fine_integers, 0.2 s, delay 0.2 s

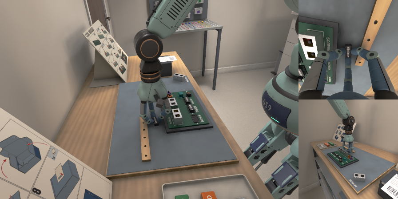R 525 44 28, 0 0 -100, 94 -35 0, 15, tips 0 -15 146, 14 8 146, -14 8 145. Base. Camera 545 551 417, -1 -85 -52, -99 7 -9
52547,4406,2843,-25795,-17929,-23,1526,0,-1535,14571,1377,811,14571,-1353,769,14511,0,0,0

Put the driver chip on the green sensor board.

52212,4451,5448,-24045,-20216,-27,49,0,-647,14176,222,128,13982,-301,138,13956,6,8,0
